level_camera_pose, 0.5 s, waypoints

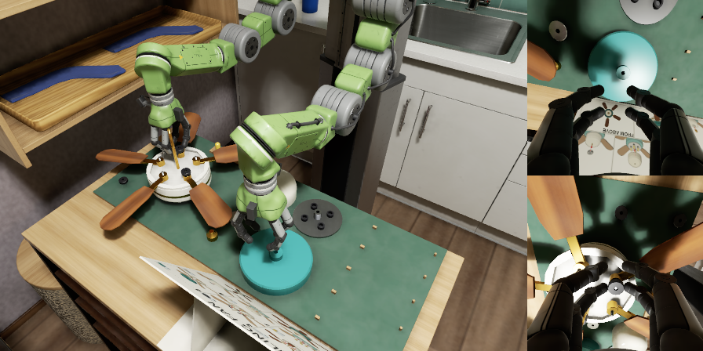R -268 677 833, 0 100 0, 46 0 89, 19, tips 19 -17 147, 18 18 147, -18 20 147, -18 -19 147. L -20 647 495, 0 100 0, 92 0 -40, 31, tips 19 23 146, 18 -24 147, -18 -23 146, -18 24 147. Base. Camera 786, -2 69 72, 100 3 0
R433669458500600500546500589019t500500500i500500500m500500500r500500500 L495662374500600500592500460031t500500500i500500500m500500500r500500500 B500500500

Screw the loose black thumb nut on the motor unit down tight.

R436669461500600500599500515011t500501500i500498500m500496499r500502499 Lt500499500r500500499
